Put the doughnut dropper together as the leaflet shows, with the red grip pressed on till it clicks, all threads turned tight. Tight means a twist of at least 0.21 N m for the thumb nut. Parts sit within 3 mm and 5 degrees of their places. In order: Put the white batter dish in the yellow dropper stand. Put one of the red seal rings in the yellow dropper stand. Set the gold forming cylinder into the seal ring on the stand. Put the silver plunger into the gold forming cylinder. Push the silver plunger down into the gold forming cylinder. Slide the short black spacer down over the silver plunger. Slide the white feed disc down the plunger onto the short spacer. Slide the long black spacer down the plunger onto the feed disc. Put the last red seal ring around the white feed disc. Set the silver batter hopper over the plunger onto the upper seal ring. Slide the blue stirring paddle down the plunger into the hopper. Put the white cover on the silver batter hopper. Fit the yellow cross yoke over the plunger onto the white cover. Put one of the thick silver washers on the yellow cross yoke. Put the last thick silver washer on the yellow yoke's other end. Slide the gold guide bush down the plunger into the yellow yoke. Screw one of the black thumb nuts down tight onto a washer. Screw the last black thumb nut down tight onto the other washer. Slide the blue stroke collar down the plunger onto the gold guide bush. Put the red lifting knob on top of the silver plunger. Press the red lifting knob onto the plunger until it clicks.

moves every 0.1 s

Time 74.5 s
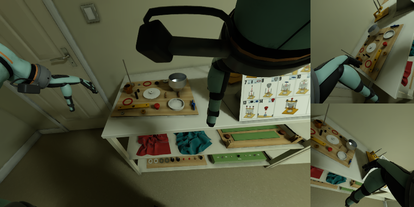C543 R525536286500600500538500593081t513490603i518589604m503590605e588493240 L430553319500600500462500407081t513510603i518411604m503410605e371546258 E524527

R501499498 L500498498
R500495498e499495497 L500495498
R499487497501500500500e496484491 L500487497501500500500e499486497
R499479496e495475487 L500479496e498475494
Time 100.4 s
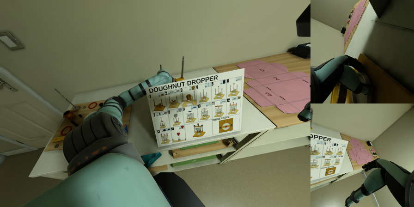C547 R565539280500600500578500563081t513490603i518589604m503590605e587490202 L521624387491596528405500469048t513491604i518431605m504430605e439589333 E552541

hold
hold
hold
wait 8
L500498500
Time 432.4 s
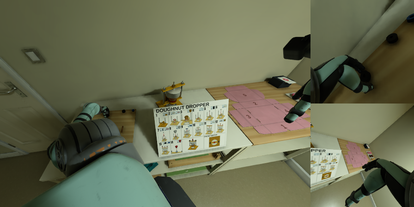C544 R577543289500600500578500562081t513490603i518589604m503590605e591491207 L396658385500600500512500401042t513488605i517433606m503434605e407598291 E552541

hold
hold
L500499499t500494500i500506500m500506500
Lt500489500i500512500m500511500
Lt500496499i500503499m500501499
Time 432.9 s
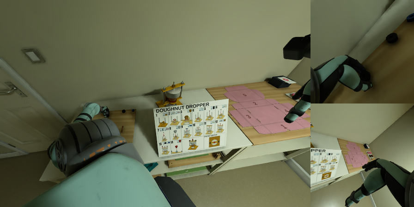C544 R577543289500600500578500562081t513490603i518589604m503590605e591491207 L396658385500600500512500401028t513481605i517440606m503441605e407599291 E552541

Lt500491498i500505498m500503499
Lt500497500i500504500m500504500
Li500504500m500504500
Lt500502500i500499500m500501500
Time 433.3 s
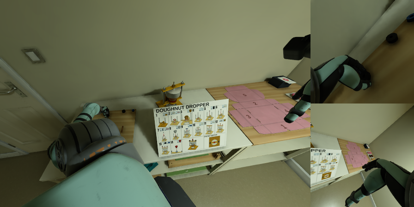C544 R577543289500600500578500562081t513490603i518589604m503590605e591491207 L396658385500600500512500401025t513480605i517442606m503443605e407599291 E552541

Lt501495499i500501499
Lt501489498i500504499
Lt501486497i500508498m501502499
Lt501489497m501503499
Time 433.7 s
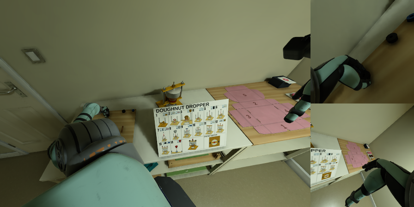C544 R577543289500600500578500562081t513490603i518589604m503590605e591491207 L396658385500600500512500401023t513477604i518441605m503441605e407599291 E552541

Lt501489497i500510498m500506499
hold
Lm500505499
Lt501488497
L505492499
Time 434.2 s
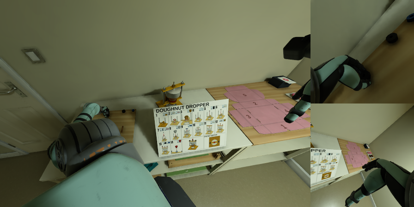C544 R577543289500600500578500562081t513490603i518589604m503590605e591491207 L396658385500600500512500401023t513478604i518442605m503443605e407599291 E552541

L514482499500501500500
L524474500500502500500
L534470501
L541469503500501500500
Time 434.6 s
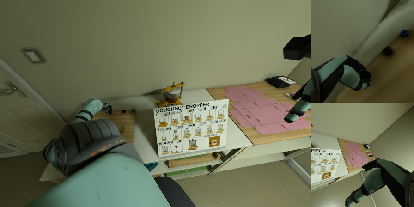C544 R577543289500600500578500562081t513490603i518589604m503590605e591491207 L406648386499600500510500400023t513478604i518442605m503443605e406597289 E552541

L545470504
L546472505
L545472505500501499500e507502516
L545472505
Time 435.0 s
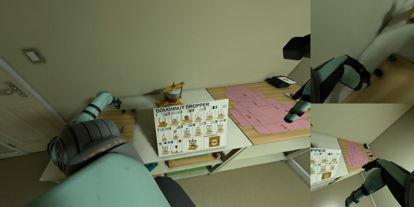C544 R577543289500600500578500562081t513490603i518589604m503590605e591491207 L426636388499600500509500400023t513478604i518442605m503443605e407597294 E552541

L545472504
L546472504
L546472505
L545472505499502500500
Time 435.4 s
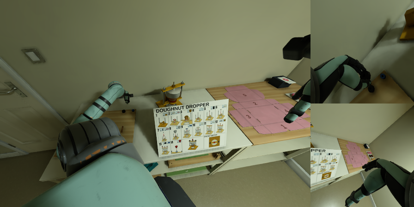C544 R577543289500600500578500562081t513490603i518589604m503590605e591491207 L447624391500600500509500400023t513478604i518442605m503443605e411596305 E552541

L545473505499505500500
L546473505500508499500
L546472505500508499500
L545472505500508499500
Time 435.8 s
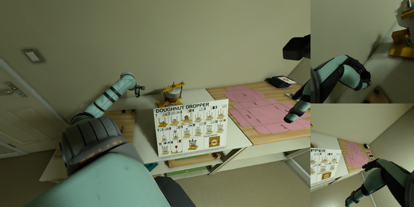C544 R577543289500600500578500562081t513490603i518589604m503590605e591491207 L467613394499600500499500400023t513478604i518442605m503443605e418591319 E552541

L545473505500509499500
L546474505500509500500
L546474505500508500500
L545475505500508499500e529489525
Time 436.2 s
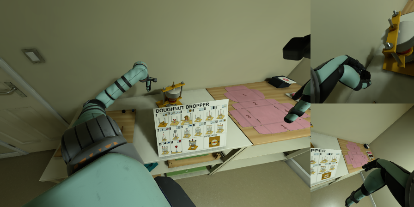C544 R577543289500600500578500562081t513490603i518589604m503590605e591491207 L487602397499600499486499401023t513478604i518442605m503443605e428583333 E552541

L543479504501508499500
L536485503501506499500
L527491501500504499500
L517495499
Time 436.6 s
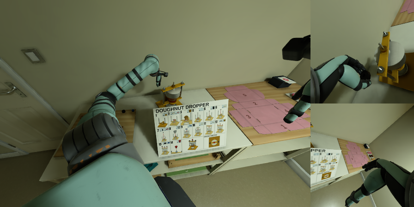C544 R577543289500600500578500562081t513490603i518589604m503590605e591491207 L503596399499600500478500403023t513478604i518442605m503443605e439580341 E552541

L510498499
L505499499
hold
hold
hold
